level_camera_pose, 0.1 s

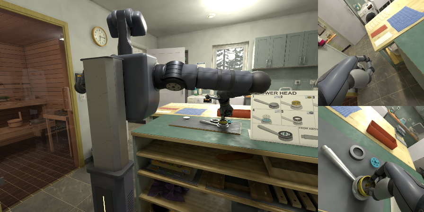R 439 279 1007, 0 100 0, 59 0 81, 1, tips 15 35 125, 16 58 126, 6 44 67, -9 41 60, -21 40 54. L -285 17 1266, 0 100 0, -34 0 -94, 0, tips 33 -78 95, 29 -110 122, 5 -40 64, -10 -38 59, -22 -37 55. Base. Camera 345, -1 16 99, 100 3 0
R610570502500600500559500581001t500500500i500500500m500500500r500500500l500500500 L429504566500600500466500406000t500500500i500500500m500500500r500500500l500500500 B500500500

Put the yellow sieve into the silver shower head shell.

R610574502500600500559500581000t500505499i501495499
